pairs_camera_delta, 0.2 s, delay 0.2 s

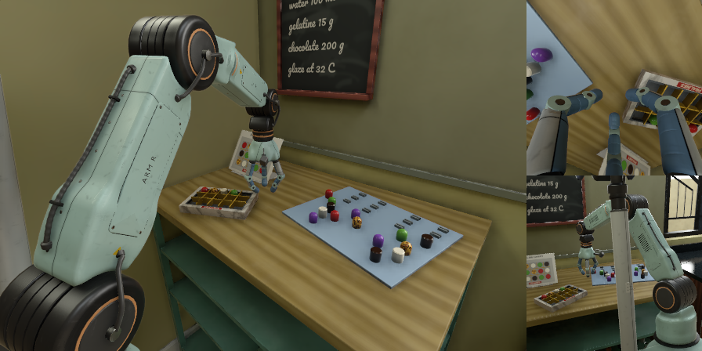R 4 33 834, 3 92 39, -87 -17 46, 39, tips 0 -28 146, 24 14 147, -24 14 146. Base. Camera 454, -3 -92 -39

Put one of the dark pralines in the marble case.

position x=+76 y=+25 z=-65 rotation rx=-0.1 ry=+1.2 rz=-0.1 grip=+1 thumb thumb_x=+0 thumb_y=+0 thumb_z=+0 index index_x=+0 index_y=+0 index_z=+0 middle middle_x=+0 middle_y=+0 middle_z=+0
